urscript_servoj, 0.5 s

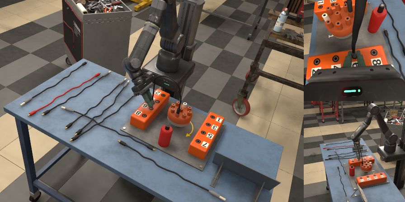R joints 0 41 95 54 55 -122, 495 107 100, 6 66 -75, 100 -10 0, 15. Torso joints 500. Base. Camera 1569 528 1028, -73 -29 -62, -46 88 14
servoj([0.0071, 0.7143, 1.6583, 0.9497, 0.9547, -2.1277])
rq_move(220)
set_torso([0.500])
set_base([0.000, 0.000, 0.0000])

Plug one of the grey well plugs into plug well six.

servoj([0.0041, 0.7507, 1.6619, 0.9692, 0.9170, -2.1595])
rq_move(254)
set_torso([0.499])
set_base([0.000, 0.000, -0.0001])
